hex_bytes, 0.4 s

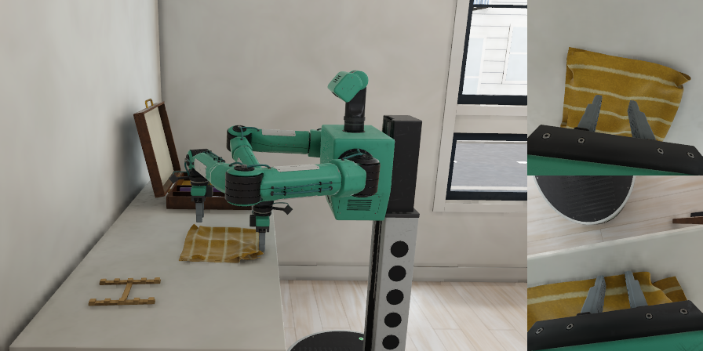R 6 671 1567, 0 100 -1, 2 -1 -100, 31. L -215 567 1576, 0 100 0, -2 0 100, 41. Base. Camera 686, 0 25 97, 100 -2 0

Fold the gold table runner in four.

7FB7E582080B7FA7FECB3800800800800800800A0F800800800
